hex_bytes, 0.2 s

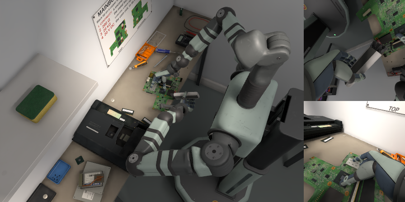R -9 1204 756, -20 81 -55, -94 0 34, 46, tips 14 -1 106, 16 77 107, 5 38 53, -9 36 47. L 142 1130 651, 27 8 96, -38 -91 18, 36, tips 13 -13 105, 17 -62 105, 3 -62 105, -10 -62 102. Base. Camera 1971, -3 87 49, 100 4 0

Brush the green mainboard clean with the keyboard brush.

8008008008008008009D48008008008008008008008008008008008009B489F6A986F7B27F8BCC8007E57F38018157FE80680D800800800800800800800
